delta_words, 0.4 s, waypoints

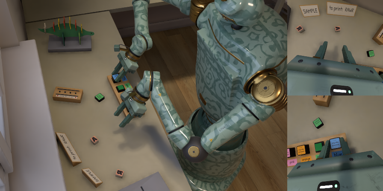R -58 1096 1032, -53 82 -23, -39 0 92, 33. L -27 1034 745, -53 81 -24, -40 1 92, 49. Base. Camera 1147, 5 76 64, 100 -6 0

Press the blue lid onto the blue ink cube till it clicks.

R left 1 down 16 near 1 close 32 B500500500
